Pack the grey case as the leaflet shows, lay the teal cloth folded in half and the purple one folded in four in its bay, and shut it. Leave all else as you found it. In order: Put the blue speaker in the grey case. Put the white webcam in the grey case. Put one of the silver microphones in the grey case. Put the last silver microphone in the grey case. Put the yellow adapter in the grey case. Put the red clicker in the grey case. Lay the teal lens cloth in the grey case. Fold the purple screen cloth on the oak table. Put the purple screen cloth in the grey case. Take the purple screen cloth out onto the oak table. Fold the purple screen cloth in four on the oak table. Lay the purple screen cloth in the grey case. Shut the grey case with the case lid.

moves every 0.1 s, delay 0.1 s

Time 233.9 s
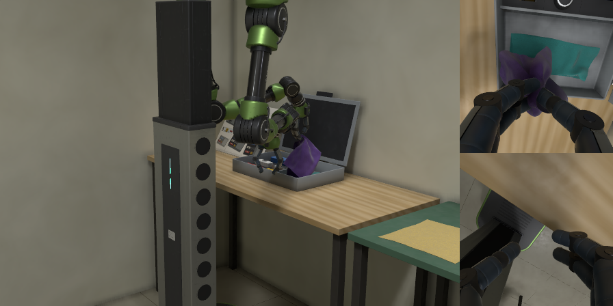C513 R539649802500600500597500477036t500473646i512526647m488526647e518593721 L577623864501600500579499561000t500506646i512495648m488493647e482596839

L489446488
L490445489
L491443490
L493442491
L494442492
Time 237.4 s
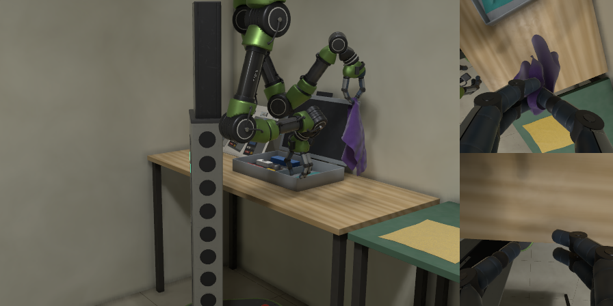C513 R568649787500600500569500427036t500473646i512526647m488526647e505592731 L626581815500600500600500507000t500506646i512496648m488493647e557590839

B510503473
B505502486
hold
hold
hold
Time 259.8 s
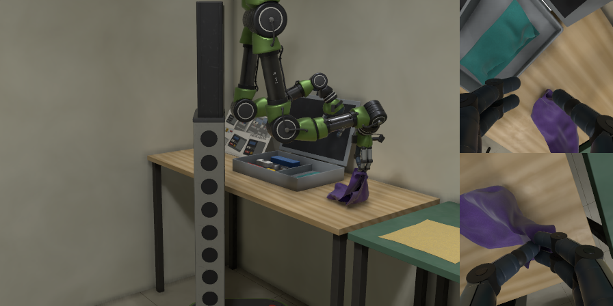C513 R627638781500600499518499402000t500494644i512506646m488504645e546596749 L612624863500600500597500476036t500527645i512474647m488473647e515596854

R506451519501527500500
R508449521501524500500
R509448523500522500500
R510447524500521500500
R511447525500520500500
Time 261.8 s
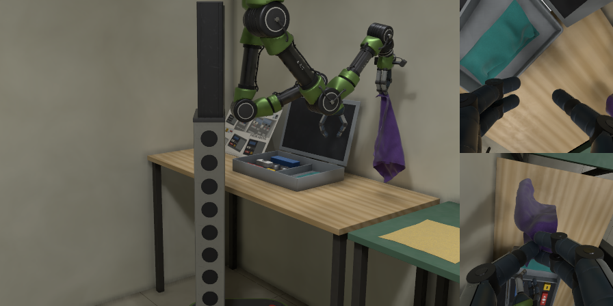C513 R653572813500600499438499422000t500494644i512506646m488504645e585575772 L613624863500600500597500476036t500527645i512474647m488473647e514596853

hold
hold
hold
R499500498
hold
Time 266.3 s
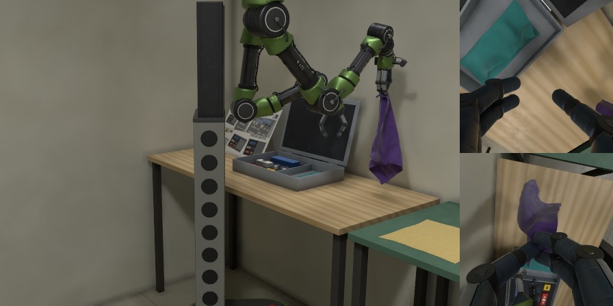C513 R653572813500600499438500422000t500494644i512506646m488504645e585575772 L613624863500600500597500476036t500527645i512474647m488473647e514596853

hold
hold
hold
hold
hold
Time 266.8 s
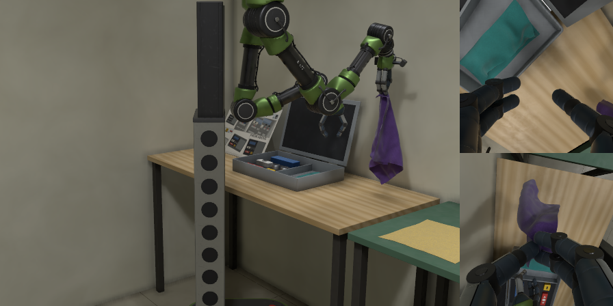C513 R653572813500600499438500422000t500494644i512506646m488504645e585575772 L613624863500600500597500476036t500527645i512474647m488473647e514596853

hold
R501499500500494500500
R504500500500486500500
R506500501501480500500
R508500502501476500500
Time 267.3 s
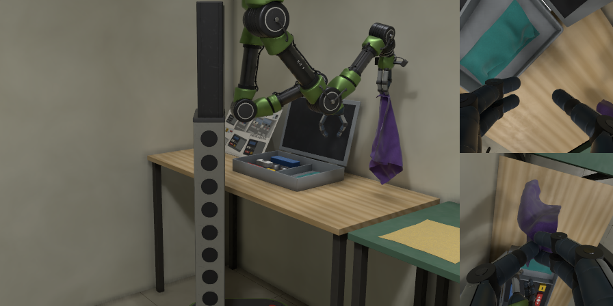C513 R654572813500600499448499415000t500494644i512506646m488504645e587574772 L612624863500600500597500476036t500527645i512474647m488473647e514596853

R509500502501475500500
R509500502500474500500
R508500502500474500500
R508500502501474500500
R508500501501474500500
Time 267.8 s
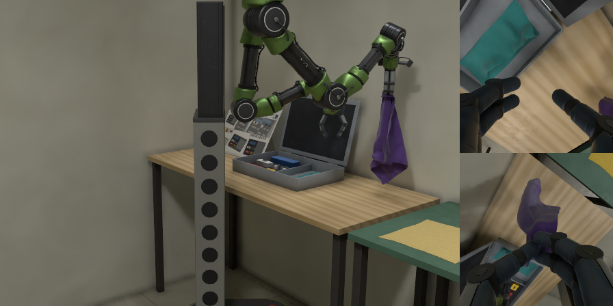C513 R658573815500600499482499402000t500494644i512506646m488504645e592570771 L613624863500600500597500476036t500527645i512474647m488473647e514596853

R509500501501474499500
R508500501503475497500
R508500502505477495500
R508500502506480494500
R508500501507482492500
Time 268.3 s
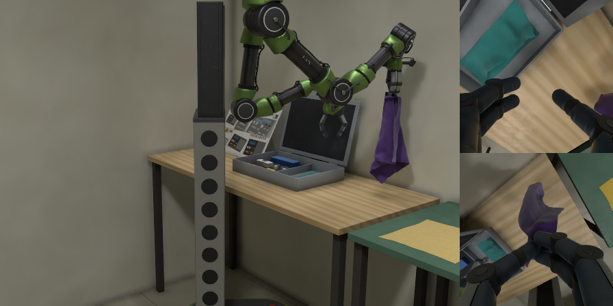C513 R662573816503600504517503401000t500494644i512506646m488504645e596566771 L613624863500600500597500476036t500527645i512474647m488473647e514596853

R507500500507483491500
R507501500507484490500
R506504501506485491500
R505507501505487492500
R501515500502490495500
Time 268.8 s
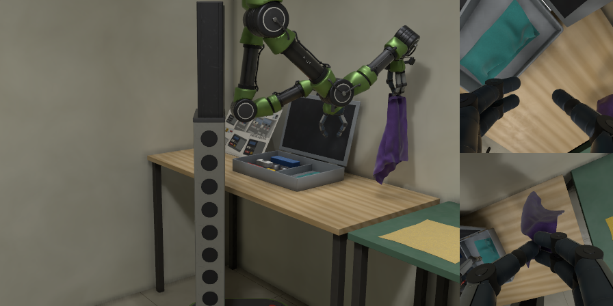C513 R666574817514598515539508408000t500494644i512506646m488504645e596567768 L613624863500600500597500476036t500527645i512474647m488473647e514596853

R497522498500493497500
R488526494
R478525490500499499500
R468523485501501499500
R460522481502502499500
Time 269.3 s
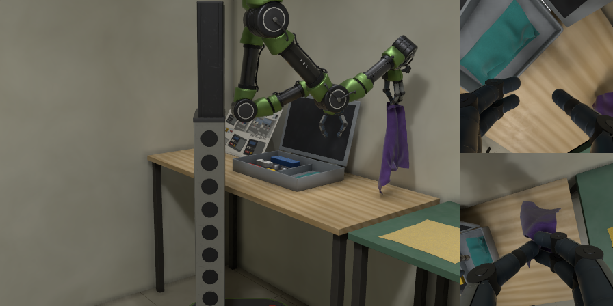C513 R661584815516597516545507411000t500494644i512506646m488504645e589574765 L613624863500600500597500476036t500527645i512474647m488473647e514596853

R457522480503502499500
R456523480
R456527480
R455531479500500501500
R455535479499499501500
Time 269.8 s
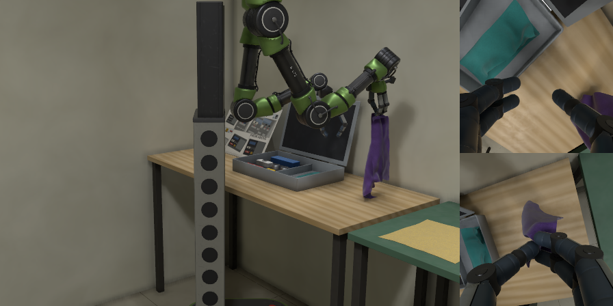C513 R643595806517597518543509410000t500494644i512506646m488504645e571587758 L612624863500600500597500476036t500527645i512474647m488473647e514596853

R455537480498499501500
R456538480496498502500
R456538481496497502500
R456539481495497502500
R456539481495496502500
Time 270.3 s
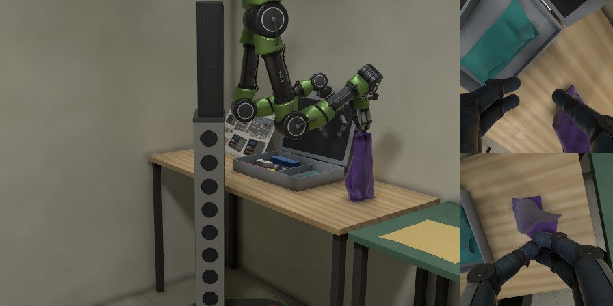C513 R625611798515598515545506411000t500494644i512506646m488504645e551595752 L612624863500600500597500476036t500527645i512474647m488473647e515596853

R456539481494496503500
R456539481494495503500 L500500498
R457539481494495504500 L503503491500503500500
R457539481494494504500 L508506481500507500500
R458540481494494505500 L515510469500512500500
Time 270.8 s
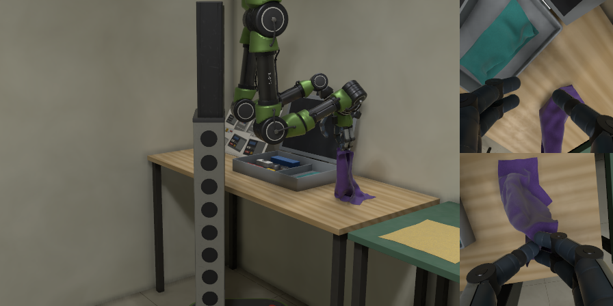C513 R607627790510599507551501414000t500494644i512506646m488504645e532597746 L614625860500600500596500474036t500527645i512474647m488473647e515596854

R459541482494494506500 L520513459500515500500
R463541483495493507500 L523515453500517500500
R466540485495493507500 L525516450500518500500
R468539486 L525516449499519499500
R470539487 L525516449499519499500
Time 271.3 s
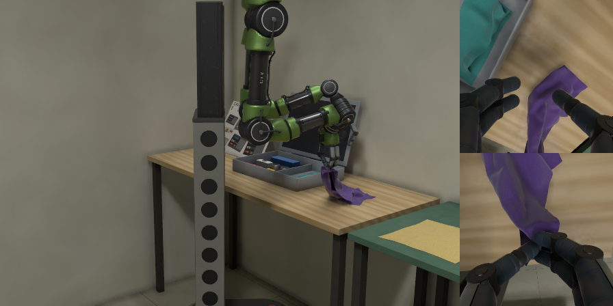C513 R592644783501600501559500419000t500494644i512506646m488504645e520597742 L623632842499600501588501452036t500527645i512474647m488473647e525597856

R471539487 L524516449499519499500
R472539487 L524516449499519500500
R473540488 L525516450499519500500
R475540489 L525516450499519500500
R477536490 L526516450499519499500
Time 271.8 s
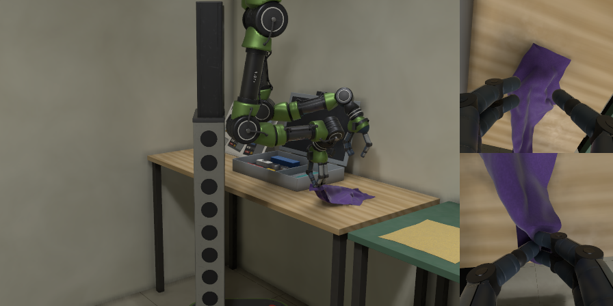C513 R581661778500600500559500420000t500494644i512506646m488504645e510595739 L634639821499600501571501430036t500527645i512474647m488473647e539597854

R481530491 L525516449499519499500
R486520494 L525516450499519499500
L523515452499518500500
L520513459500516500500
L515509468500512500500
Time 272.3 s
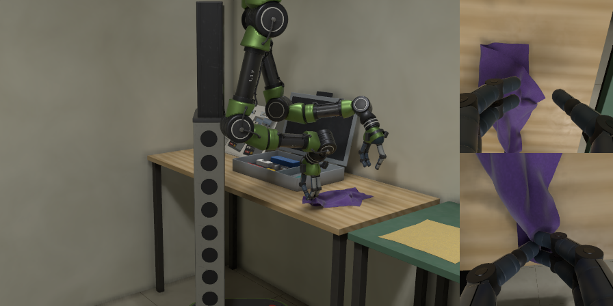C513 R576669776500600500559500420000t500494644i512506646m488504645e506594739 L644645801499600501550501414036t500527645i512474647m488473647e555593846

L509505480499507499500
hold
hold
hold
hold
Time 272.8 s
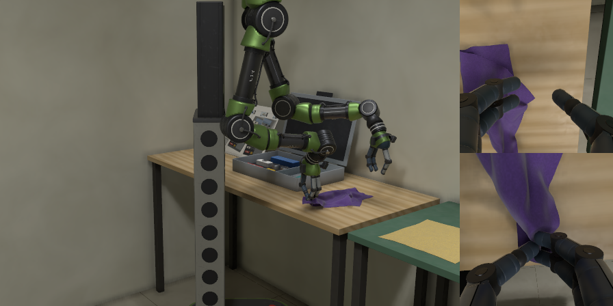C513 R576669776500600500559500420000t500494644i512506646m488504645e506594738 L647647796500600500545500411036t500527645i512474647m488473647e559592844

L500499501500500500500
hold
hold
R500499501
R500499502
hold
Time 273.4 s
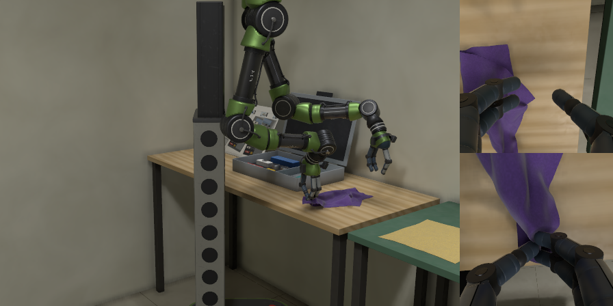C513 R576669776500600500559500420000t500494644i512506646m488504645e506594739 L647647796500600500545500411036t500527645i512474647m488473647e559592844

R499500501
L499500500
hold
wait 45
R496496498500501500500 L491504499500505500500
R492492496 L484509498500511500500
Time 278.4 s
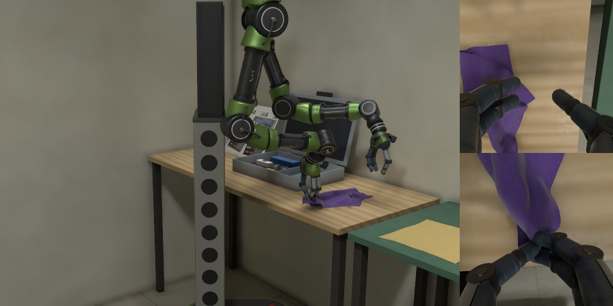C513 R576669776500600500559500419000t500494644i512506646m488504645e506594738 L647647796500600500544500410036t500527645i512474647m488473647e559592844

R489489495500502500500 L477514497500515500500
R487487494500502500500 L475516497500517500500
R487487493500503500500 L473517497500518500500
R487487493500503500500 L473517497500518500500
R487487493 L473517497500518500500
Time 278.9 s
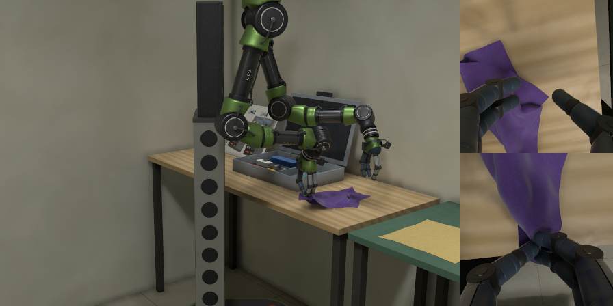C513 R572664773500600500556500417000t500494644i512506646m488504645e499592738 L637654795500600500522500402036t500527645i512474647m488473647e554594846

R487487493499502500500 L474517497500518500500
R488488494499502500500 L475516496499517500500
R489489495500503500500 L478514497499515500500
R492492497500502500500 L484510498500510500500
hold
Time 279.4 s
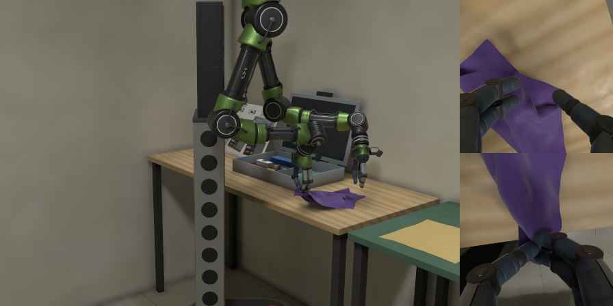C513 R567659771500600500554500416000t500494644i512506646m488504645e494589737 L628660793500600500499500400036t500527645i512474647m488473647e550595847

L496502500500502501500
hold
hold
hold
hold
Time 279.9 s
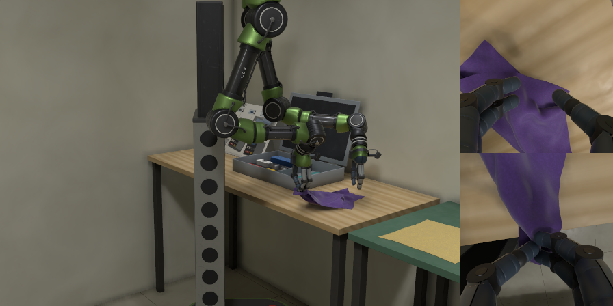C513 R567659771500600500554500416000t500494644i512506646m488504645e493589737 L627661793499600500497500400036t500527645i512474647m488473647e550595847

hold
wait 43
L491507495506503499500
L483515490513506498500
L475524484519509497500
L472527482522510497500
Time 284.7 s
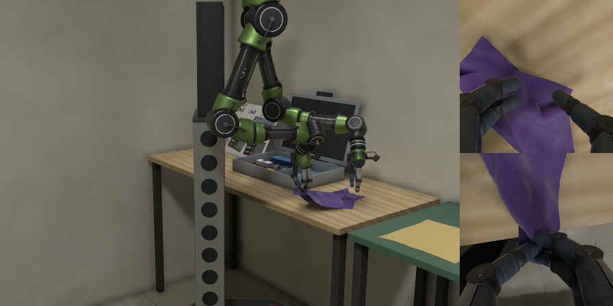C513 R567659771500600500554500416000t500494644i512506646m488504645e493589737 L623665791501599511492511401036t500527645i512474647m488473647e550594845

L475527484519509498500
R499500500 L481525489514506499500
R500501500 L489522495508502499500
R501503500 L498518500503498499500
R503507501 L507512504500492499500
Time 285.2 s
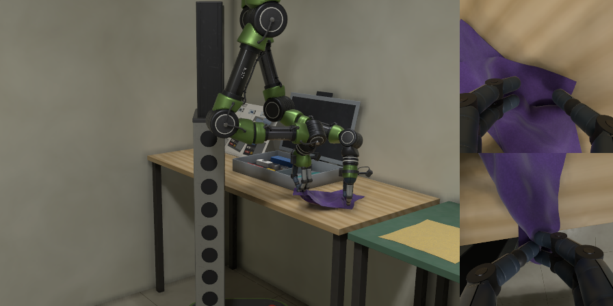C513 R567659770500600500554500416000t500494644i512506646m488504645e493589737 L616675787505595530486530406036t500527645i512474647m488473647e551593839

R505510501 L515506505498487500500
R507513501 L519502506498484500500
R508513500 L522502507498483500500
R508514500 L522502507498483500500t500502501
R508514500 L523501508498483499500t500503501
